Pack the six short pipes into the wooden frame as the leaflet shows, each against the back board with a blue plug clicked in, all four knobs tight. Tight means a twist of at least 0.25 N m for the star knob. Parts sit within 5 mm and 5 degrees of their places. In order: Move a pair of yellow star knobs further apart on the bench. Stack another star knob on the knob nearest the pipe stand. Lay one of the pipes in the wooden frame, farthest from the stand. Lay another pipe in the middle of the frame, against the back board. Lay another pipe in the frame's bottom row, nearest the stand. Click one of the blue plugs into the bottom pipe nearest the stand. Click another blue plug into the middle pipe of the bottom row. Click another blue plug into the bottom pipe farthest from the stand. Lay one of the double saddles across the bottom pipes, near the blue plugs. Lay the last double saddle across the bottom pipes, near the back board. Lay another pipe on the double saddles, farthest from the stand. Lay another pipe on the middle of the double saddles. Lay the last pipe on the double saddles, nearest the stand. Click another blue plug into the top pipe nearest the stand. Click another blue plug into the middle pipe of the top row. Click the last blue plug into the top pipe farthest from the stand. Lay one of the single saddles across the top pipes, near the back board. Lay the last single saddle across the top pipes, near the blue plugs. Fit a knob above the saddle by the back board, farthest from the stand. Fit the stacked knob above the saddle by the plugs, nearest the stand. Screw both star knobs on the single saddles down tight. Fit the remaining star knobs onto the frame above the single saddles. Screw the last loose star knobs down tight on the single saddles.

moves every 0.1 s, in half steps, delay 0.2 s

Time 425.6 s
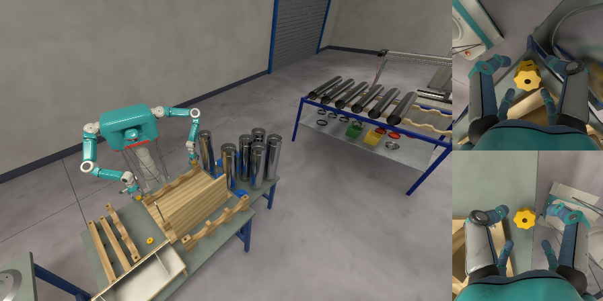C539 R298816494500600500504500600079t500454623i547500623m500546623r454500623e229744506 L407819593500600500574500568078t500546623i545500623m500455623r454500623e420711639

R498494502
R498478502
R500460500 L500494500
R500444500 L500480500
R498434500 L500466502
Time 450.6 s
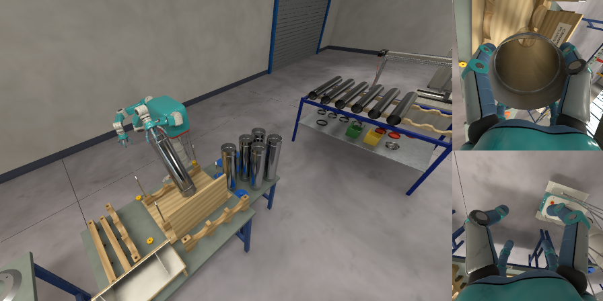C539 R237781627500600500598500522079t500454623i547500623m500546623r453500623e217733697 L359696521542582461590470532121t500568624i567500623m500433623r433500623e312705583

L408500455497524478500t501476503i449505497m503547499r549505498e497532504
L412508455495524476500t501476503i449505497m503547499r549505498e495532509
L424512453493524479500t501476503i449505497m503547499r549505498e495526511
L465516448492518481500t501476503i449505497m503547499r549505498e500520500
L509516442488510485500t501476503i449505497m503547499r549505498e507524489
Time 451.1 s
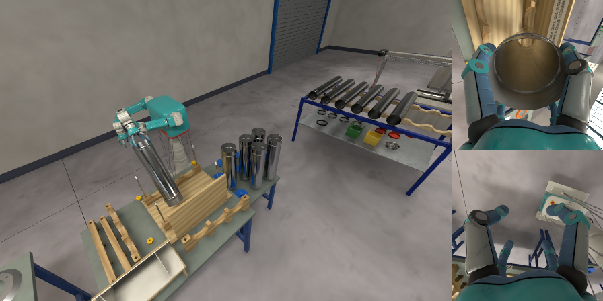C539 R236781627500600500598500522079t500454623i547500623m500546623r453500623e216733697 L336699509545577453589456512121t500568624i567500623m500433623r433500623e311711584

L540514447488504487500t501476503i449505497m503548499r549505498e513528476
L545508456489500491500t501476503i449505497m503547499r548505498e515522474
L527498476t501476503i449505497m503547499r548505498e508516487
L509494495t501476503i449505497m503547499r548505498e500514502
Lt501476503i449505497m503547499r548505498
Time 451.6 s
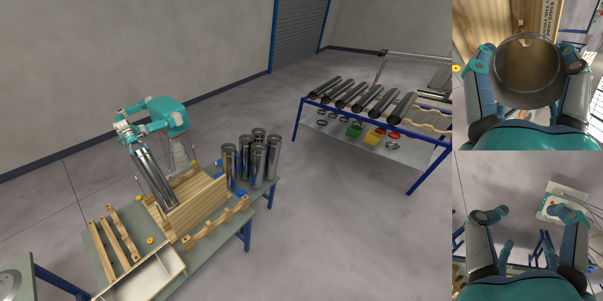C539 R237781627500600500598500522079t500454623i547500623m500546623r453500623e216733697 L342705495546572449587451509121t500568624i567500623m500433623r433500623e314713577

L503490506491500493500t501476503i449505497m503547499r548505498
L503490506491500491500t501476503i449505497m503547499r548505498
L500490504491500491500t501476503i449505497m503547499r548506498
Lt501476503i449505497m504547499r548506498
L500492504491500493500t501476503i449505497m504547499r548506498
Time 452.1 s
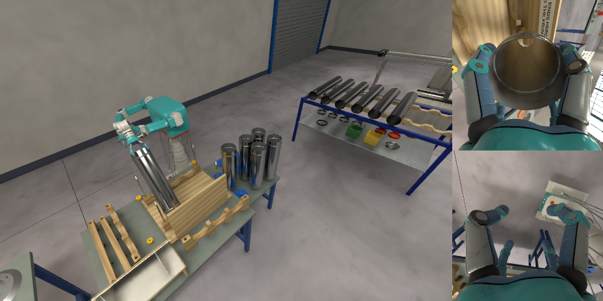C539 R236781627500600500598500522079t500454623i547500623m500546623r453500623e216733697 L342704496547571448586450510121t500568624i567500623m500433623r433500623e314714578

Lt501476503i449506497m504547499r548506498e507518491
Lt501476503i449506497m504547499r548506498e515528478
Lt501476503i448506497m504547499r548506498e524536467
Lt501476503i448506497m504547499r548506498e533548456
L502506504491500493500t501476503i448506497m504547499r547506498e536568451
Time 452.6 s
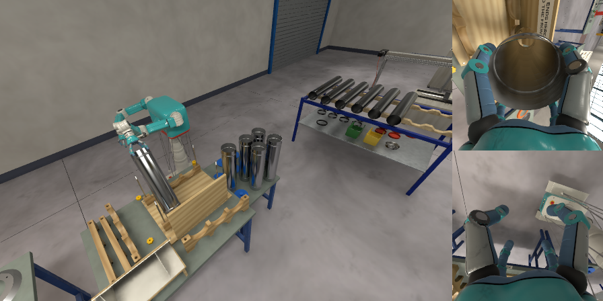C539 R236781627500600500598500522079t500454623i547500623m500546623r453500623e216733697 L342704496548570447586449510121t500568624i567500623m500433623r433500623e314715578

L504530503489500489500t501476503i448506497m504547499r547506498
L508558499488502487500t501476503i448506497m504547499r547506498
L503558506489500489500t501476503i448506497m504546499r547506498
L501554508489500491500t501476503i448506497m504547499r547506498
L503554506489500491500t501476503i448506497m504546499r547506498
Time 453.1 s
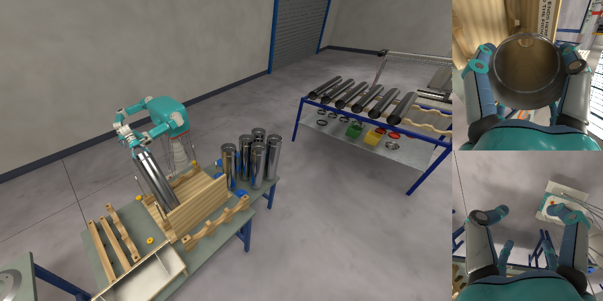C539 R236781627500600500598500522079t500454623i547500623m500546623r453500623e216733697 L343716496550567445584447511121t500568624i567500623m500433623r433500623e319733575

L495556511489500491500t501476503i448506497m504546499r547506498
L485558522486500488500t501476503i448506497m504546499r547506498
L476564533484500486500t501476504i448506497m504546500r547506499
L470574538480500484500t501476504i448506497m505546500r547506499e515580559
L468580538478500483500t501476504i448506497m505546500r547506499e531588557
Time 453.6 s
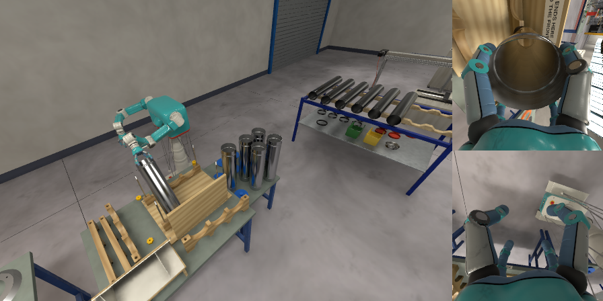C539 R236781627500600500598500522079t500454623i547500623m500546623r453500623e216733697 L339736501554559440580442516121t500568624i567500623m500433623r433500623e320749585

L472582536477502481500t501475503i448506497m505546500r547506499e550592542
L476586531479502480500t501475503i448506497m505546500r546507499e561586533
L477588529478502483500t501475503i448506497m505546500r546507499e564576526
L479588525478502483500t501476504i448506497m505546500r546507499e560562527
L482590520477502481500t501476504i448507497m505545500r546507499e559552517
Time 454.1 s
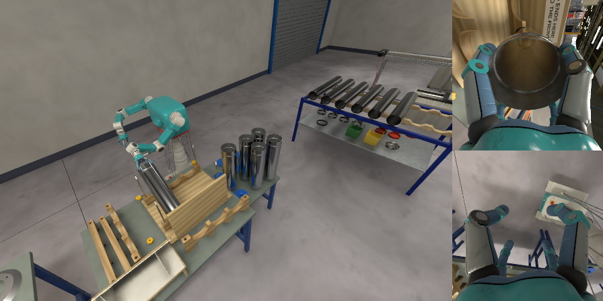C539 R236781627500600500598500522079t500454623i547500623m500546623r453500623e216733697 L332761509562539432570434527121t500568624i567500623m500433623r433500623e333773597

L486592518477502481500t501476503i448507497m505545500r546507499e554542513
L492594513477502481500t501475503i448507497m505545500r546507499e542532515
L493592511478502483500t501475503i448507497m505545500r546507499e533524508
L495592507480502482500t501475503i448507497m505545500r546507499e526516497
L500584502480502482500t501476503i448507497m505545500r546507499e519508488
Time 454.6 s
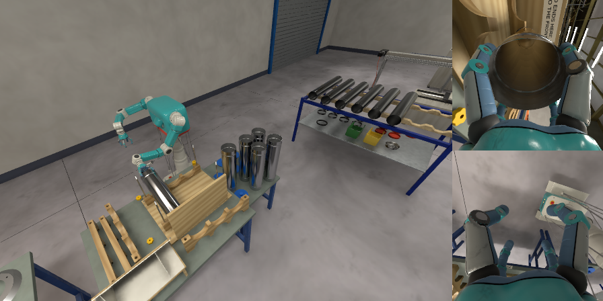C539 R236781627500600500598500522079t500454623i547500623m500546623r453500623e216733697 L328785513567517427560430539121t500568624i567500623m500433623r433500623e345783601

L504570498482502484500t501475504i448507497m505545500r546507499e512498482
L507552495486502488500t501475503i448507497m505545500r546507499e508494481
L509534491489502491500t501476503i448507497m505545500r546507499e506494481
L512518486493502493500t501475503i448507497m505545500r546507499e508496485
L520508483495502495500t501475503i448507497m506545500r546507499e515500490
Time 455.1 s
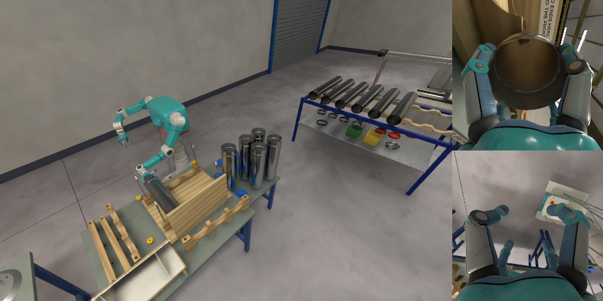C539 R236781627500600500598500522079t500454623i547500623m500546623r453500623e216733697 L329803512567499426552429548121t500568624i567500623m500433623r433500623e347782596

L519500488t501475503i448507497m506545500r545507499e516504496
Lt501475503i448507497m506545500r545507499e514506502
Lt501475503i448507496m506545500r545507499
Lt501475503i448507496m506545500r545508499
Lt501475503i448507496m506545500r545508499
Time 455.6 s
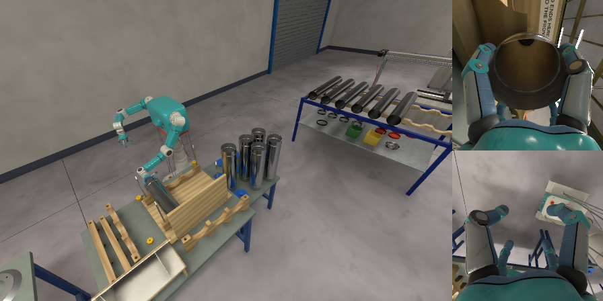C539 R236781627500600500598500522079t500454623i547500623m500546623r453500623e216733697 L330805510567498426551429548121t500568623i567500623m500433623r433500623e347782594

L512498497502502504500t501488502i473503503m503523503r523503503
L510498497t500500501i500500501m500500501r500500501
L508498499t500501500i502500500m500498500r499500500
L506498501t500502500i502500500m500498500r498500500
L504498503t500503501i502500501m500498501r498500501
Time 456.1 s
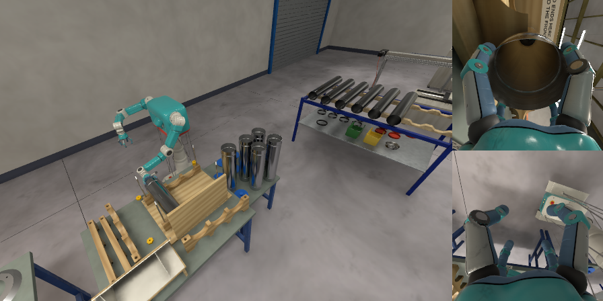C539 R236781627500600500598500522079t500454623i547500623m500546623r453500623e216733697 L331805510567499426552429548126t500570623i570500623m500429623r430500623e347782595

Lt500507498i507500498m500494498r493500498
L497498508t500515491i517500491m500485492r484500491
L490498517i515500491m500484489r482500488
L485498522i510500494m500489493r489500493
L483498522i504500497m500497497r497500497
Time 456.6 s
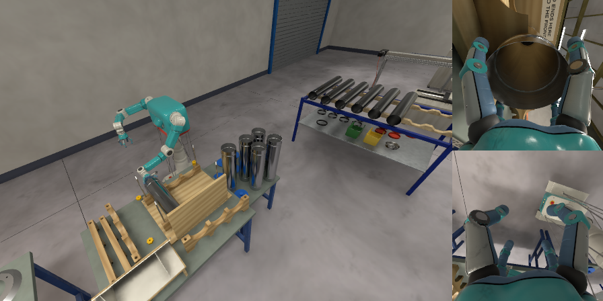C539 R236781627500600500598500522079t500454623i547500623m500546623r453500623e216733697 L329805513567500426552429547126t500585615i585500616m500414615r414500615e347782596

L486482518500504500500m500501500
L493454511500510500500r501500501
L499430506500508500500
L501416506500504500500
L500412504
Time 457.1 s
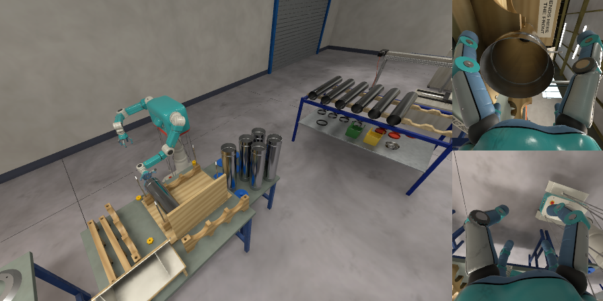C539 R237781627500600500598500522079t500454623i547500623m500546623r453500623e216733697 L326794516563500422555429544126t500587614i587500614m500414614r413500614e348785602

L504410500
L509406495499494504500
L521402487501488508500
L532404478501484512500
L543408472502480516500
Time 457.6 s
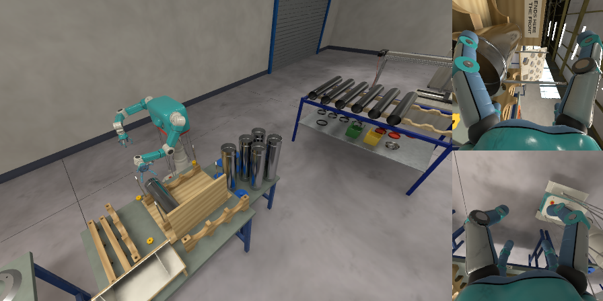C539 R236781627500600500598500522079t500454623i547500623m500546623r453500623e216733696 L328771514566503425556430546126t500587614i587500614m500414614r413500614e346784602

L551412472502476520500
L557416471503474522500
L559422471503474522500
L563426472503474524500
L567430475503474524500
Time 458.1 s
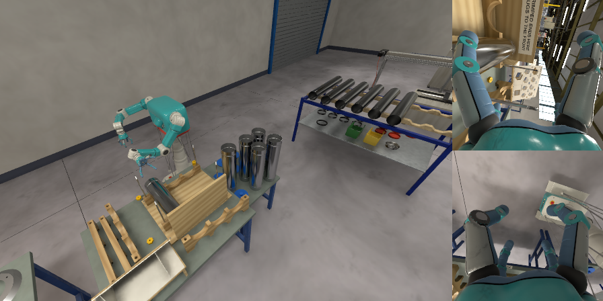C539 R236781627500600500598500522079t500454623i547500623m500546623r453500623e216733697 L342749506579519442556440557126t500587614i587500614m500414614r413500614e339773588

L570434479503474524500e483442446
L572436481503474526500e480436450
L572440483503474526500e476432455
L575444487503476524500e482430456
L577446490503476524500e488426455
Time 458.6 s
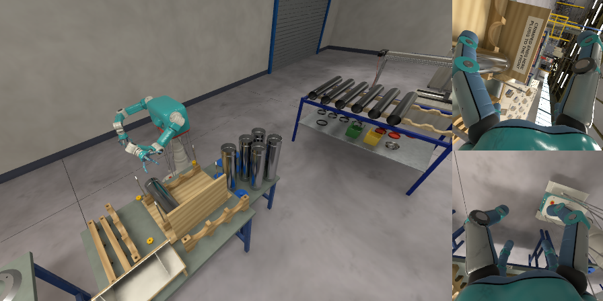C539 R236781627500600500598500521079t500454623i547500623m500546623r453500623e216733697 L362731500584540463553451569126t500587614i587500614m500414614r413500614e333756573

L582448492503476526500e494422454
L582452494501476526500e508424451
L582456498501476526500e511420456
L587460501501478528500e519420457
L587462505501480528500e527420458
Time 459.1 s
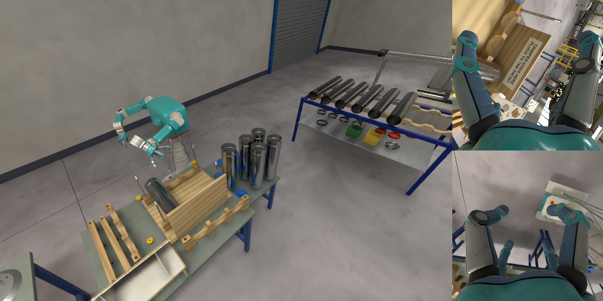C539 R236781627500600500598500522079t500454623i547500623m500546623r453500623e216733697 L383719498578561484547462580126t500587614i587500614m500414614r413500614e333735560

L590468507501478528500e534418462
L592472511499478528500e542422465
L595478514497480529500e545418470
L595484516497480529500e555426471
L595490518497480529500e571440471
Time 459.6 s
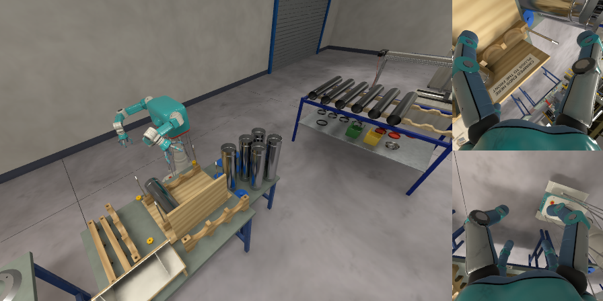C539 R236781627500600500598500522079t500454623i547500623m500546623r453500623e216733697 L411711501557582499538475589126t500587614i587500614m500414614r413500614e344712549

L597500522497480529500e574438477
L598508524497482529500e573436485
L596514528496482529500e579448488
L596524530496482529500
L594534529493482527500
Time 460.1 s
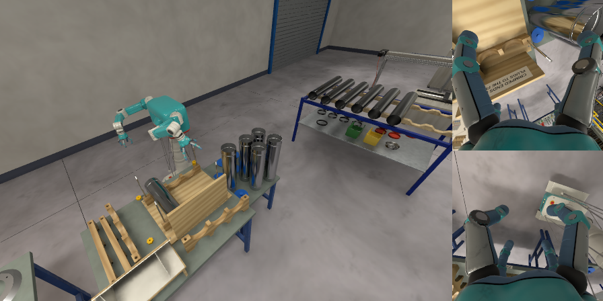C539 R236781627500600500598500521079t500454623i547500623m500546623r453500623e216733697 L434713507535594505527485595126t500587614i587500614m500414614r413500614e364695544

L589542531493482527500
L585548534493482525500
L581552534493482523500
L573552533493484521500
L560548529494486517500
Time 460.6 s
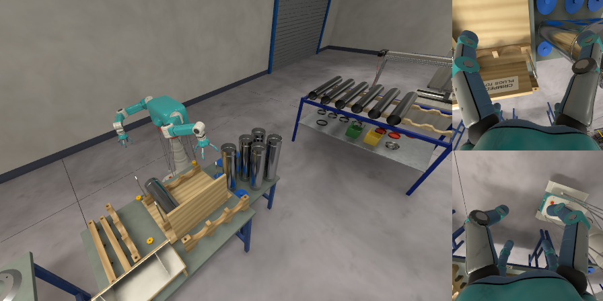C539 R236781627500600500598500522079t500454623i547500623m500546623r453500623e216733697 L458726516509600503512496599126t500587614i587500614m500414614r413500614e390692543

L539532521495490511500
L517512510
hold
hold
hold
